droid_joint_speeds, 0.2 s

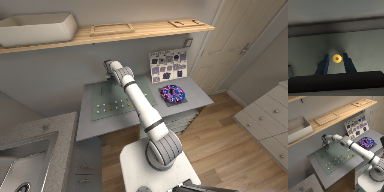R joints -11 68 45 -2 61 16, 814 135 30, 11 -1 -99, -8 -100 0, 36. Torso joints 578. Base. Head -21 50. Camera -4 122 705, 60 -23 -76, -36 -93 0

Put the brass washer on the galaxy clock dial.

[0.00, 0.00, 0.00, 0.00, 0.00, 0.00, 0.68, 0.000, 0.000, 0.000, 0.00, 0.00, 0.00]
